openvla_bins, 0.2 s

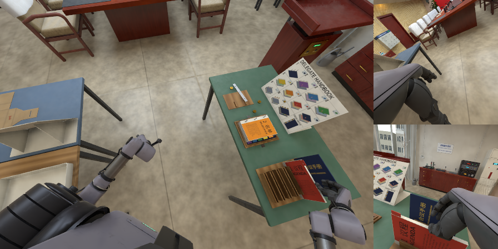R 660 291 632, 4 -11 99, 95 -30 -8, 17, tips 15 31 124, 22 63 125, 5 63 125, -12 63 122, -32 64 110. L -249 119 821, 4 34 94, 72 64 -26, 96, tips 15 12 123, 26 -105 124, 5 -106 125, -16 -106 122, -40 -102 103. Base. Camera 878, 0 -39 -92

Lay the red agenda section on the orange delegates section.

128 128 128 128 128 128 44 128 128 128 128 128 128 128 128 128 128 128 128 128 128 128 128 128 128 128 128 128 255 128 128 128 128 128 128 128 128 128 128 128 128 128 128 128 128 128 128
